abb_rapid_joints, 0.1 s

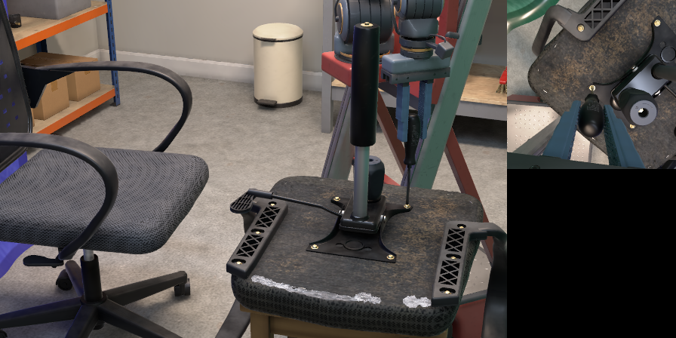R joints -72 15 115 0 49 165, 250 478 800, 0 1 -100, 100 -6 0, 33. Torso joints 435. Camera 1140 1846 1443, -34 -85 -41, -93 38 -2
MoveAbsJ [-72.2,15.1,114.7,0.3,49.5,165.5], vmax, fine, tool0;
g_MoveTo 32.8;
Set_torso [435.3];

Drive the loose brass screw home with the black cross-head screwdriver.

MoveAbsJ [-72.2,15.2,114.7,0.1,49.4,168.2], vmax, fine, tool0;
g_MoveTo 23.1;
